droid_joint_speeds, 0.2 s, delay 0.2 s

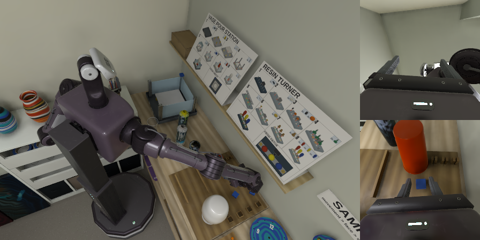R joints 75 74 -129 44 -29 76 -161, 387 -585 55, 25 66 -71, 94 -35 0, 46. L joints -43 13 -13 135 8 89 99, 230 183 429, 0 0 100, -95 32 0, 110. Torso joints 824. Base. Camera -255 -559 1174, 55 30 -78, 58 -81 9

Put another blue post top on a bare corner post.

[-0.58, -0.09, 0.46, -0.22, 0.31, 0.03, 0.24, 0.58, 0.00, 0.01, -0.01, 0.00, 0.00, 0.00, -0.01, 0.00, 0.000, 0.000, 0.000, 0.00]
